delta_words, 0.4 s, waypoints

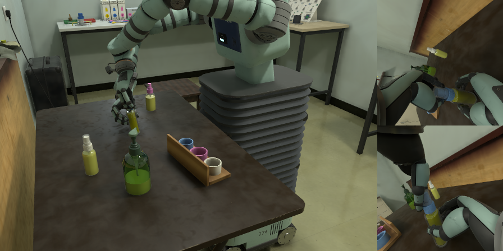R -201 438 951, 66 35 -67, -72 4 -69, 25, tips 16 20 105, 19 57 106, 3 57 106. L -192 393 944, 34 94 -5, 11 1 99, 0, tips 7 -37 100, 21 -49 106, 3 -44 103. Base. Camera 1235, 0 44 90, 100 1 0

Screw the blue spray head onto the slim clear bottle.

R right 5 down 4 near 2 tipaway 0 close 15t501545476i497465482m501480491 L left 1 down 1 tipaway 0 open 1t508482492i495518493m501509495 B500500500
